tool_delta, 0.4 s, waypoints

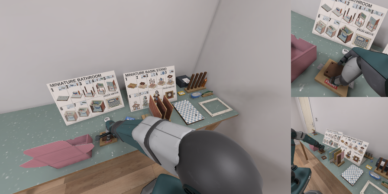R -239 583 287, -37 92 -16, -34 2 94, 31, tips 14 11 124, 15 71 125, 6 45 63. Base. Head 30 43. Camera 618, 0 68 73, 100 0 0

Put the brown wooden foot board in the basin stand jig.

R498500504500500498485t501512499i501490498m500500500 B500500500
